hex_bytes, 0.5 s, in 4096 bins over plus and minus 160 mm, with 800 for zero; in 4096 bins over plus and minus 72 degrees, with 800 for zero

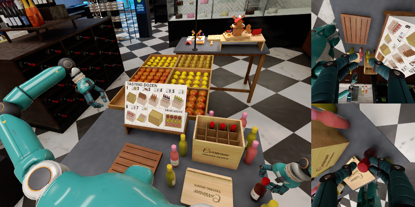R 396 723 330, -16 94 29, 43 33 -84, 29, tips 0 -24 145, 12 22 146, -12 22 147. L -336 475 658, 47 87 -14, 31 -1 95, 26, tips 0 22 146, 12 -21 147, -12 -21 147. Base. Camera 902, -7 61 79, 99 11 0

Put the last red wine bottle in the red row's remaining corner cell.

8008027F9800800800F5D8009237A08007237B88007237B7800800800800800800CB5800800800800800800800800800800800800
